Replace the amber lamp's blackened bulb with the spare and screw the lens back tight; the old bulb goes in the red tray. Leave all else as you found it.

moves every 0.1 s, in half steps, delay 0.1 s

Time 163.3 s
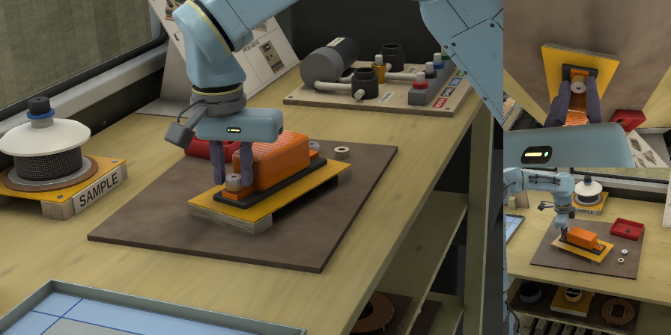C522 R487601492500600500404500527023e538519437

R504500511500612500500e469520469
R506500509500616500494
R505500506500596500500
R505500504500558500510
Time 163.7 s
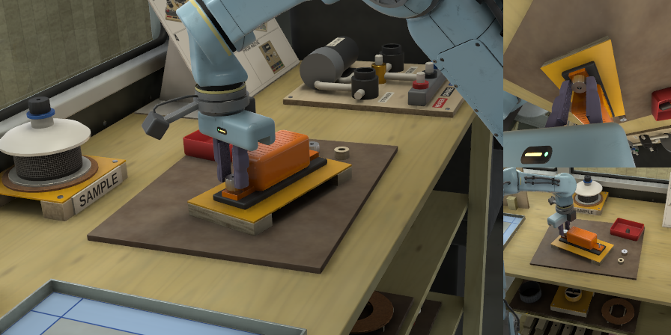C522 R488601494500600500445500583023e532523431

R497500500500488500504
R492500497500420500500
R490500493500388500500
R493500490500384500500
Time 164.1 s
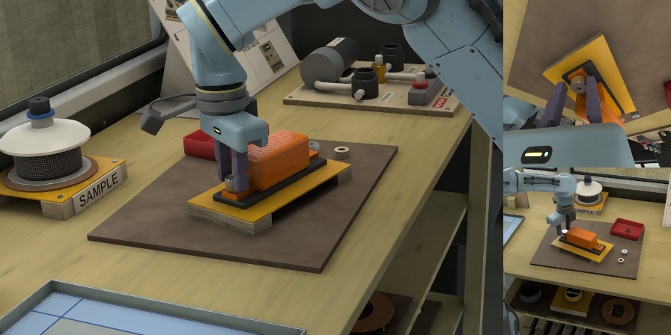C522 R487601494500600500442500581027e533523432

R497500490500404500500
R503500492500442500492
R503500500500514500500
R502500507500582500500
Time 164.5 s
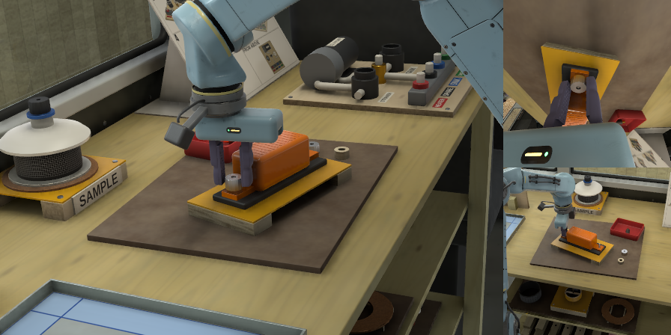C522 R487601492500600500404500527023e538519437

R504500511500614500500e469520469
R506500509500616500494
R507500508500596500500
R505500504500560500510
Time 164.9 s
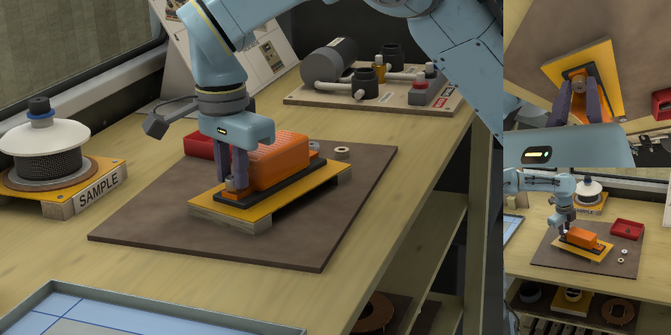C522 R488601494500600500444500583022e533523431

R497500500500486500504
R491500498500418500500
R492500494500388500500
R493500490500384500500
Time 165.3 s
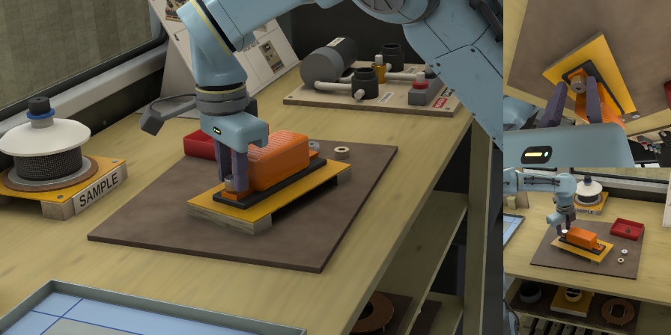C522 R487601494500600500442500582027e533523432

R497500488500404500500
R502500491500442500492
R503500500500514500500
R504500508500582500500
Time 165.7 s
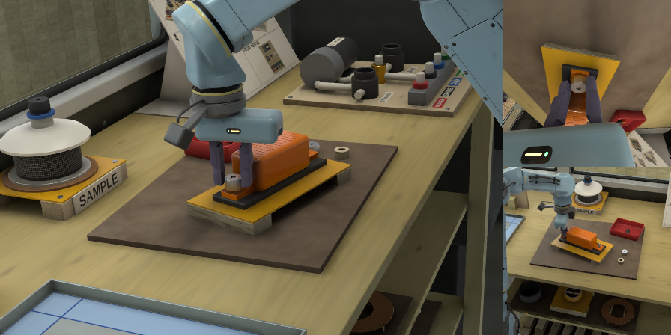C522 R487602492500600499404500527023e538519437

R504500511500612500500e469520469
R507500510500616500495
R507500508500596500500
R504500505500560500510
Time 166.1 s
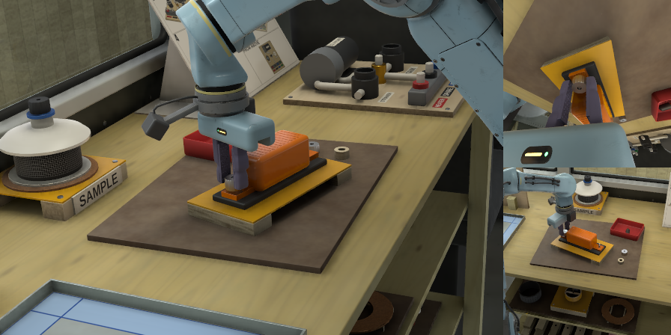C522 R488602494500600500444500583022e533523431

R499500502500486500504
R492500497500418500500
R490500493500384500500
R491500488500382500500
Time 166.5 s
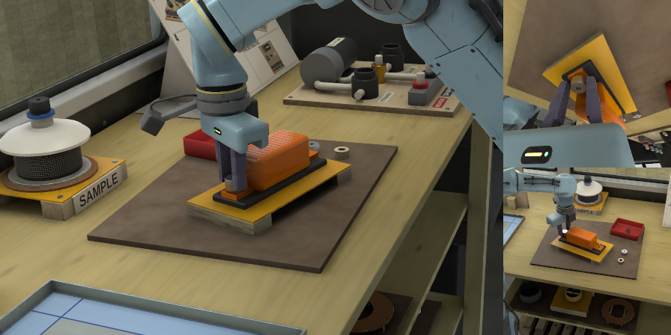C522 R488602494500600500442500582026e533523432

R497500490500406500500
R503498492500440500492
R503500500500514500500
R502500507500582500500
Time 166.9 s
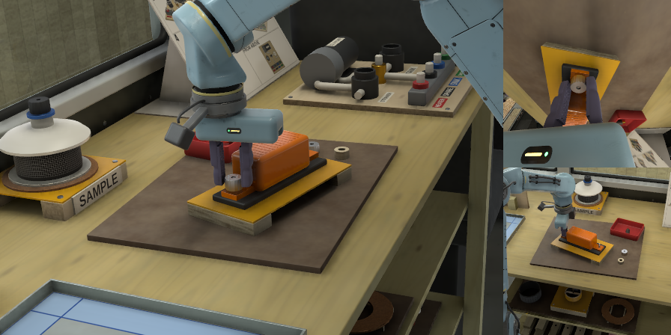C522 R487602492500600499404500526023e538519437

R504500511500614500500e469518469
R506500509500616500494
R505500506500592500500
R505500504500560500510
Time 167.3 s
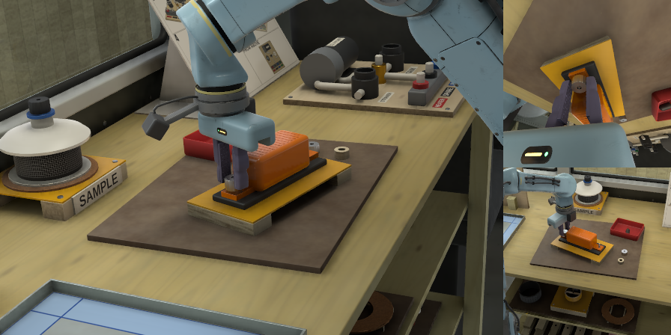C522 R488602494500600500444500583022e533523432

R497500500500486500504
R492500497500420500500
R490500493500386500500
R493500490500384500500
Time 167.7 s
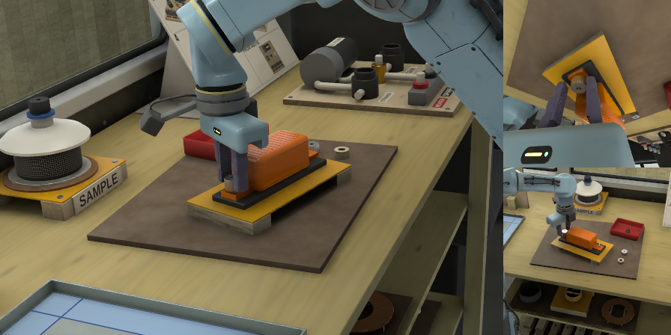C522 R487602494500600500442500581026e533522432

R497500490500404500500
R503498492500442500492
R503500500500514500500
R502500507500582500500
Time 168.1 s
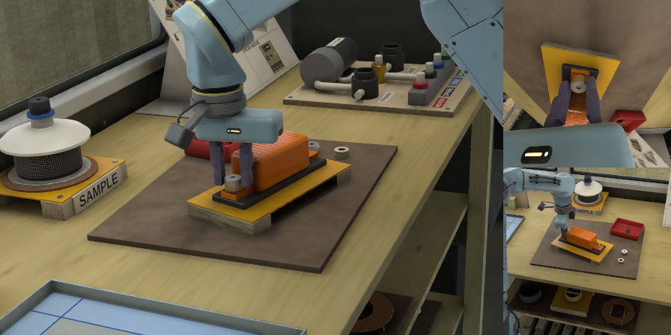C522 R487602492500600499404500527023e538519437

R504500511500614500500e469520469
R506500509500618500494
R505500506500594500500
R505500504500558500510
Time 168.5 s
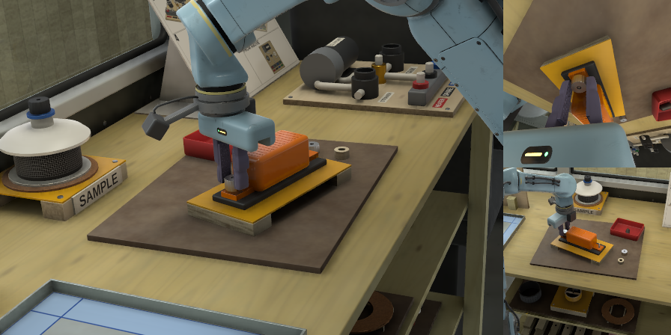C522 R488602494500600500445500583023e533523432

R499500502500488500504
R491500498500420500500
R490500493500388500500
R494500488500386500500
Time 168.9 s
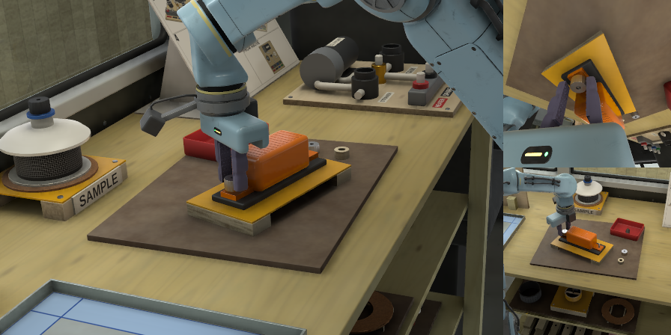C522 R487602494500600500441500581027e533522432

R498500489500404500500
R500500493500442500492
R503500500500512500500
R504500505500580500500
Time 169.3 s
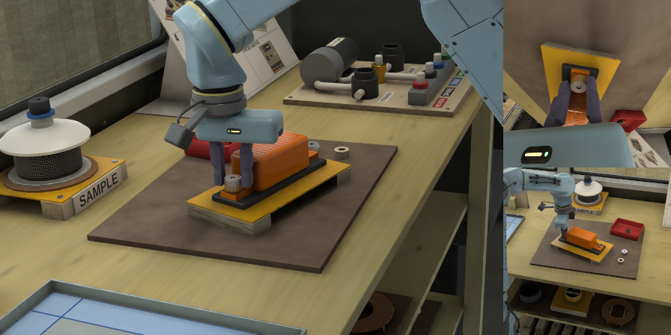C522 R487602492500600500404500527023e538519437

R506500509500616500500e469520469
R506500509500618500495
R505500506500594500500
R504500505500566500500
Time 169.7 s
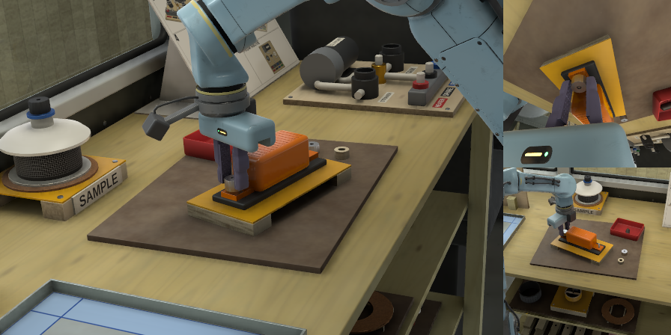C522 R488602494500600500445500584022e533523432

R503500502500534500500
R502500501500512500500
hold
hold
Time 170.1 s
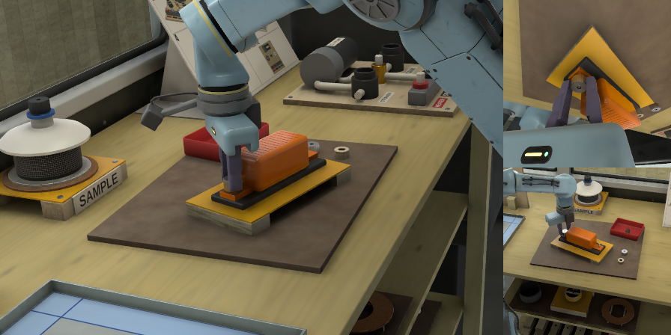C522 R488602494500600500473500596022e531524429

R494500498500450500510
R486500495500400500504
R486500492500380500500
R491498488500384500500
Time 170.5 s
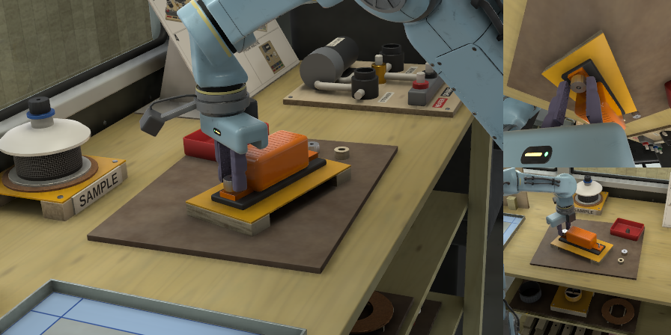C522 R487602494500600500442500582030e533523432

R498498489500406500500
R502500491500442500492
R503500500500512500500
R504502508500582500500
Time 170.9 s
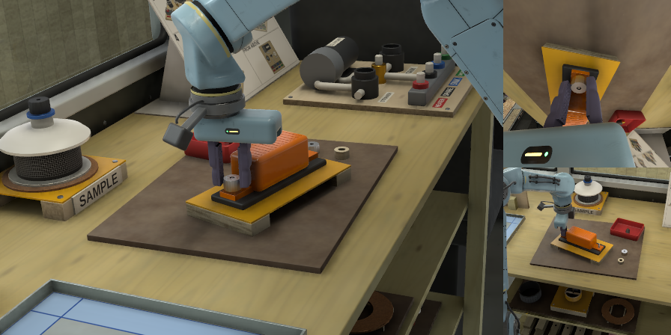C522 R486602492500600500404500526023e538519437

R504502511500614500500e467520467
R507502510500616500494
R507502508500596500500
R505500504500560500510
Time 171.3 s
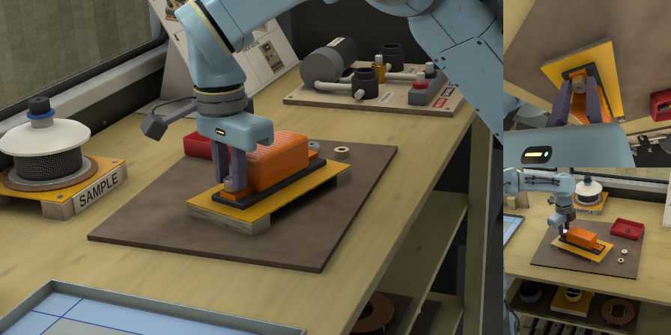C522 R487602494500600500443500583022e533523432

R497502500500486500504
R492502497500420500500
R490500493500390500500
R493498490500386500500
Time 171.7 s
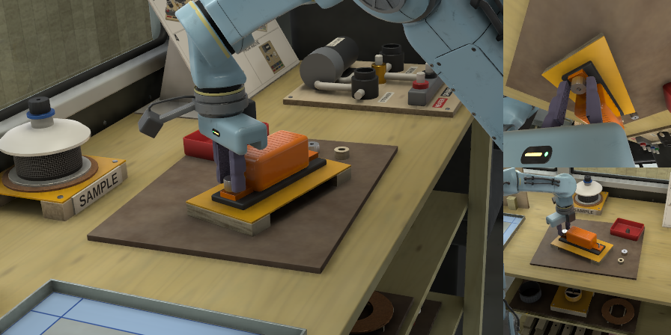C522 R487602494500600500441500581026e533523432

R497498490500406500500
R502498491500442500492
R503500500500514500500
R502502507500582500500
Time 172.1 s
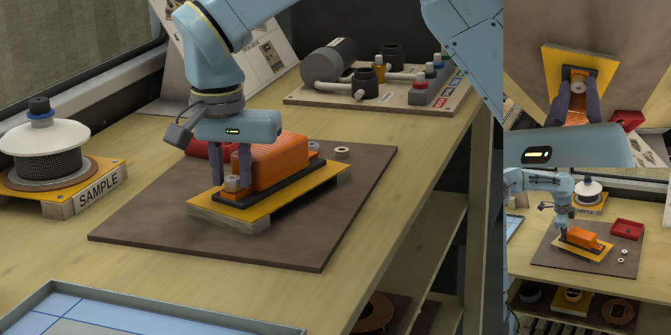C522 R486602492500600500404500527023e538519437

R506502509500612500500
R507502510500616500494e467522467
R507502508498596499500
R505502504500564500510
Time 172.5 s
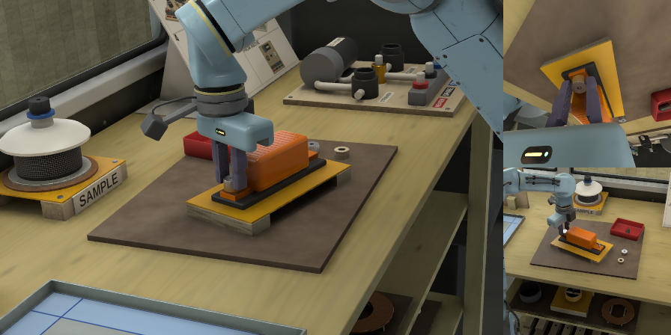C522 R487602494500600500444500583023e533522432

R502500501500520500504
R498500499500482500500
R496500499500464500500
R496500499500462500500
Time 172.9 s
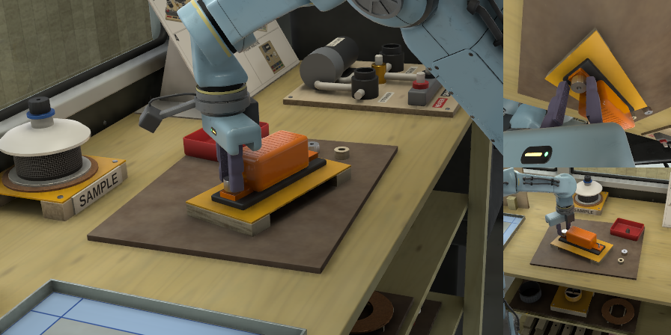C522 R488602494500600500462500592027e532524430

R496500499500460500500
R497500498500454500500
R495500494500428500500
R494500491501404498500
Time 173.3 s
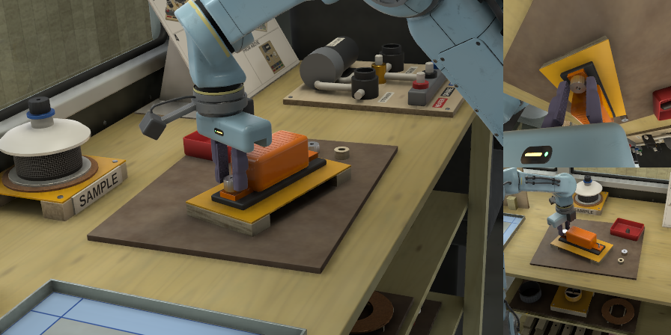C522 R487602494500600500435500576027e534522433

R497498490500410500500
R502500491500442500492
R503500500500514500500
R502502507500582500500
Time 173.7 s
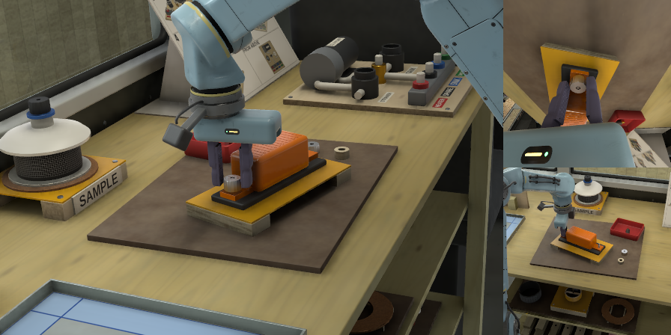C522 R486602492500600500404500526025e538519437

R504502511500614500500
R506502509500616500500e466520469
R507502508500596500494e469520471
R504500505499558502510
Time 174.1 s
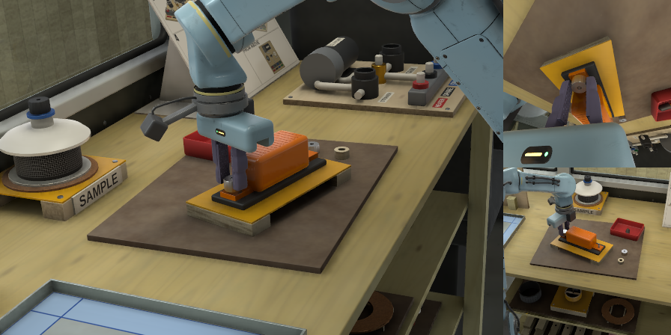C522 R487602494500600500444500583023e533522432

R497502500500488500504
R491502498500422500500
R490500493500390500500
R493498490500384500500
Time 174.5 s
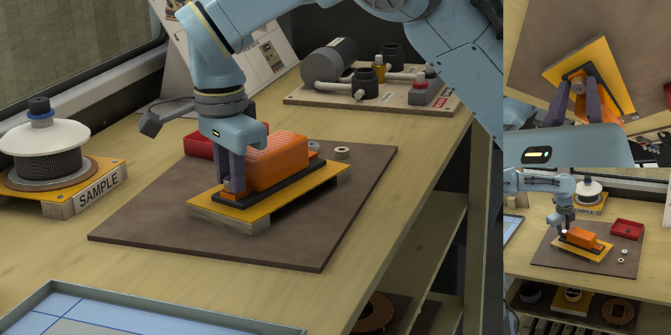C522 R487602494500600500441500581027e533523433

R497498488500404500500
R502500491500442500492
R503500500500514500500
R504500508500582500500
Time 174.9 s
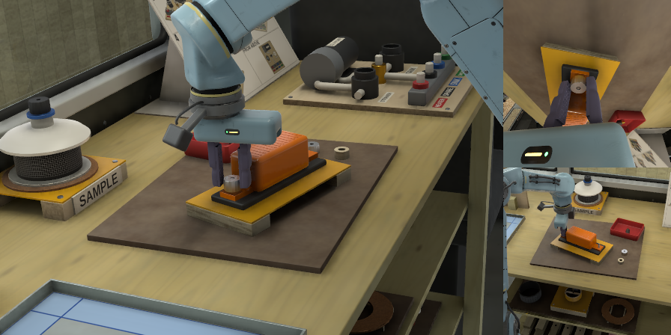C522 R486602492500600500404500526023e538519437

R504500511500612500500
R507500510500616500495e467522467
R507500508500596500500
R504500505500558500510
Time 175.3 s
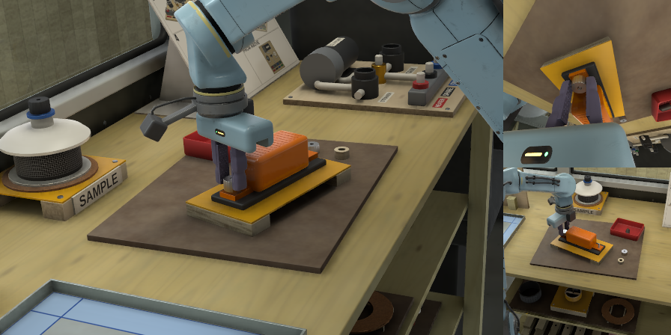C522 R487602493500600500445500583022e533522432

R499500502500486500504
R492502497500418500500
R490500493500388500500
R493500490500388500500
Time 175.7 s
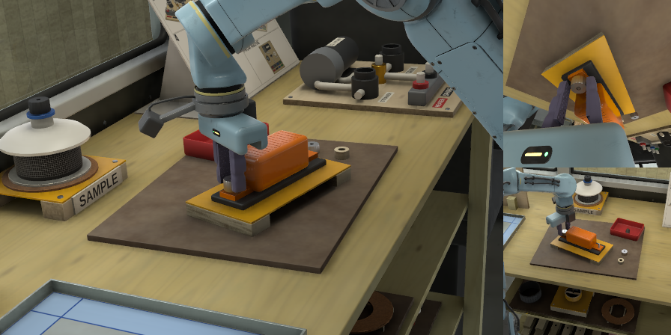C522 R487602494500600500441500581026e533522433

R498498489500406500500
R502500491500440500492
R503500500500514500500
R504502508500582500500
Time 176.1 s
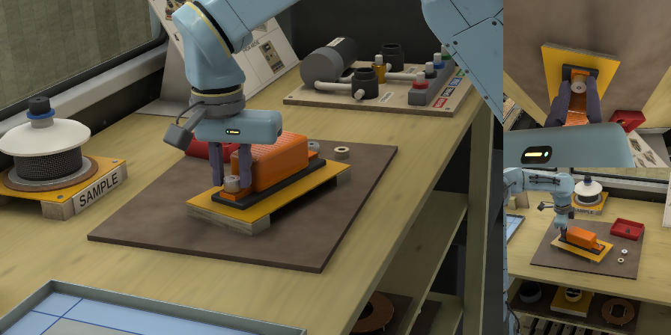C522 R486602492500600500404500527023e538519437

R506502509500612500500
R507502510500616500495e467522467
R507502508500596500500
R505502504500558500510
